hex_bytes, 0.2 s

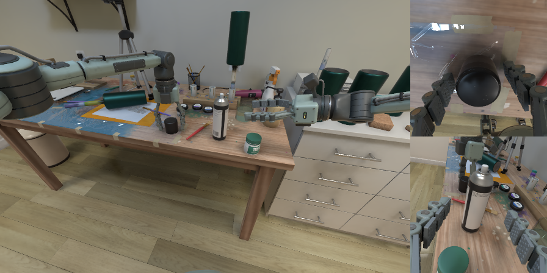R 149 231 450, -86 25 44, 46 0 89, 80. L -135 349 545, -1 100 1, 100 1 8, 72. Camera 1068, 0 60 80, 100 0 0

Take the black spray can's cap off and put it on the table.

8008008008008008004EE7FE80774D800800800606
